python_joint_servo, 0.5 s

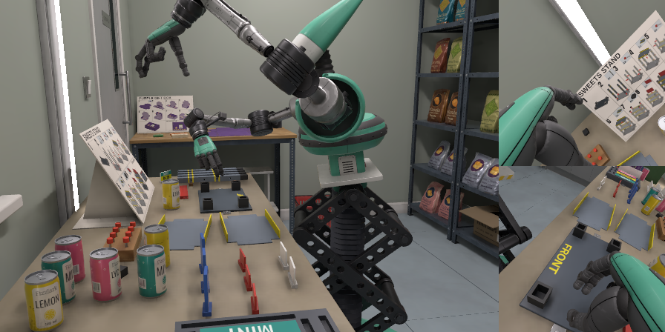R joints 73 30 -65 89 106 -89 -45, 421 -19 898, -30 -9 -95, -28 96 -1, 28, tips 15 25 124, 24 68 126, 6 69 125, -10 40 66, -21 39 60. L joints 145 63 -96 95 95 -92 32, 497 312 1241, 0 -2 -100, -100 0 0, 96, tips 15 12 123, 24 -105 124, 6 -106 125, -10 -40 66, -21 -39 60. Torso joints 221. Base. Camera 137 1478 1229, 11 -97 -20, -99 -11 -2
right.servo_j([1.268, 0.522, -1.130, 1.549, 1.854, -1.554, -0.785])
right.gripper.move(0.028)
right.move_thumb(0.015, 0.025, 0.124)
right.move_index(0.024, 0.068, 0.126)
right.move_middle(0.006, 0.069, 0.125)
right.move_ring(-0.010, 0.040, 0.066)
right.move_little(-0.021, 0.039, 0.060)
left.servo_j([2.527, 1.101, -1.669, 1.660, 1.650, -1.600, 0.565])
left.gripper.move(0.096)
left.move_thumb(0.015, 0.012, 0.123)
left.move_index(0.024, -0.105, 0.124)
left.move_middle(0.006, -0.106, 0.125)
left.move_ring(-0.010, -0.040, 0.066)
left.move_little(-0.021, -0.039, 0.060)
torso.move(0.221)
base.move(0.000, 0.000, 0.000)

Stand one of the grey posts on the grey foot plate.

right.servo_j([1.271, 0.514, -1.134, 1.548, 1.850, -1.552, -0.776])
right.move_index(0.023, 0.068, 0.125)
right.move_ring(-0.010, 0.041, 0.066)
left.servo_j([2.526, 1.113, -1.669, 1.661, 1.650, -1.599, 0.555])
left.move_index(0.024, -0.106, 0.124)
left.move_middle(0.005, -0.106, 0.125)
base.move(0.009, -0.110, -0.012)
